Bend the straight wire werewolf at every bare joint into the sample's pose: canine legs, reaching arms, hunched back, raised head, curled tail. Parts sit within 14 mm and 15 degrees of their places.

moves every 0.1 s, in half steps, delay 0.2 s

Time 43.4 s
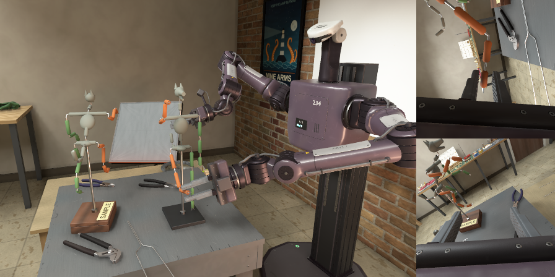C516 R464564520408526470482538591080e524508609 L485587423406523475528593478021e620549414

L502494501
hold
hold
L502498501
hold
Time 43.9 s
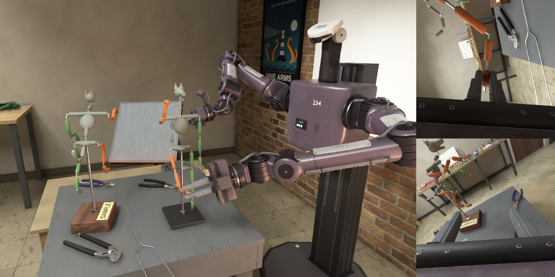C516 R464564520408526470482538591080e524508609 L485586423406523475529593477010e620548414

L502498501497500501500
L502494501481500494500
L501492503463500485500
L500492504454500481500
L500492504450500479500e470474509
L500492506448500478500e467468512
L500494506448500478500
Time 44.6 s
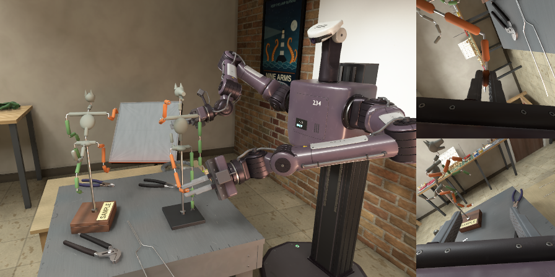C516 R464564520408526470482538591080e524508609 L484585423408525470537582457010e618545414

L499494508448500478500
L499496508448500478500
L499496508452500480500
L500498506458500482511
L500500504474500489500
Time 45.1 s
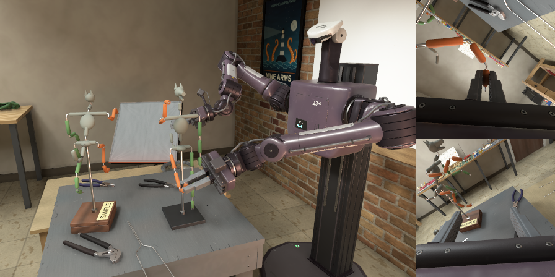C516 R464564520408526470482538591080e524508609 L484583425413526457550544426010e611538417

hold
hold
hold
hold
L506496502
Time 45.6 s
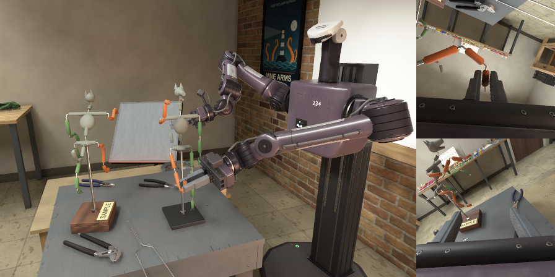C516 R464564520408526470482538591080e524509609 L484583426416524452553524419021e607535419

L518492514508498501500
L531490524519498506500e519506491
L526492526535496510500e517514490
L510496522547494513500
L501502518553496513500
